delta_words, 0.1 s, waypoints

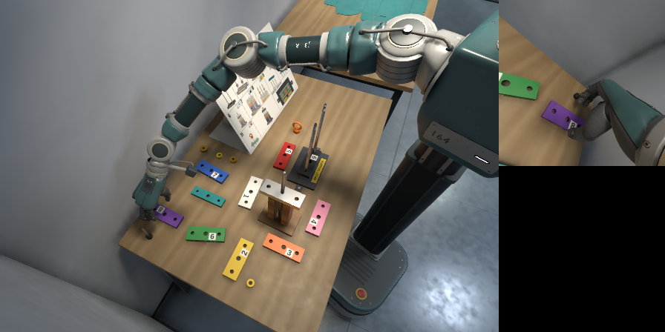R -309 797 392, -9 100 2, -45 -2 -89, 53, tips 15 3 124, 21 71 126, 4 71 125, -10 40 59, -21 38 55. Base. Camera 868, -3 82 57, 100 4 0

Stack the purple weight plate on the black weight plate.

R down 20 tipaway 0 open 1t500499500i501501500m500501500r500500500l501500500 B500500500
